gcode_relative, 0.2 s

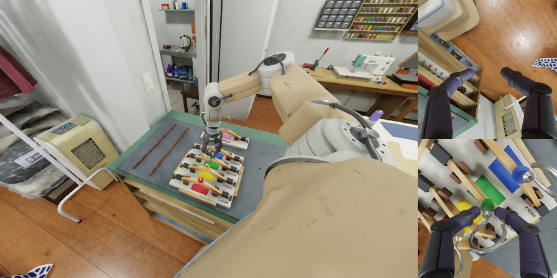R 366 -421 119, 0 0 -100, -47 -88 0, 20, tips 0 -19 146, 0 18 147. L 375 249 228, -1 0 -100, 39 92 0, 41, tips 0 29 146, 0 -29 146. Base. Head -48 43. Camera 72 -63 647, 49 -55 -68, -75 -67 0

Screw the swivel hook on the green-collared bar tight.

T1 G91 G1 X-0.1 Y0.3 Z-0.3 A0.0 B0.0 C0.8 S8.9
T1 M100 (thumb) 0.0 2.5 0.0
T1 M100 (index) 0.0 -2.9 -0.5
